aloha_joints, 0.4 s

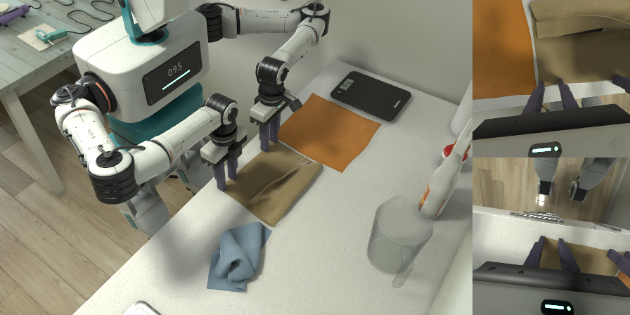R joints 101 23 -97 116 -83 83 -89, 348 -45 924, 1 0 -100, -3 100 0, 36. L joints 90 43 -86 125 -88 93 -96, 352 143 924, 0 0 -100, 3 -100 0, 36. Torso joints 339. Base. Camera 864 -595 1837, -44 51 -74, 77 64 -3
[1.568, 0.744, -1.499, 2.175, -1.531, 1.630, -1.675, 0.28, 1.756, 0.404, -1.693, 2.032, -1.446, 1.450, -1.560, 0.28, 0.339, 0.000, 0.000, 0.000]

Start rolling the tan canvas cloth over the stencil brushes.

[1.565, 0.741, -1.502, 2.176, -1.538, 1.627, -1.671, 0.20, 1.751, 0.399, -1.697, 2.027, -1.449, 1.447, -1.561, 0.20, 0.338, 0.000, 0.000, 0.000]
